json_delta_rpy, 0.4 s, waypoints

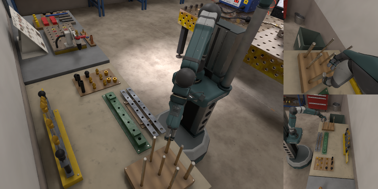R 509 307 207, 0 0 -100, 84 54 0, 34, tips 15 22 124, 24 71 125, 6 71 125. Base. Camera 881 586 837, -43 -59 -69, -83 55 5

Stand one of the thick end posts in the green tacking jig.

{"arm": {"position": {"x": -0.1, "y": 0.0, "z": -0.3}, "rotation": {"roll": 0.1, "pitch": 0.0, "yaw": 0.0}, "grip": 0.38, "thumb": {"thumb_x": 0.0, "thumb_y": -1.5, "thumb_z": 0.5}, "index": {"index_x": 0.0, "index_y": 1.8, "index_z": 0.6}, "middle": {"middle_x": 0.0, "middle_y": 0.5, "middle_z": 0.5}}}
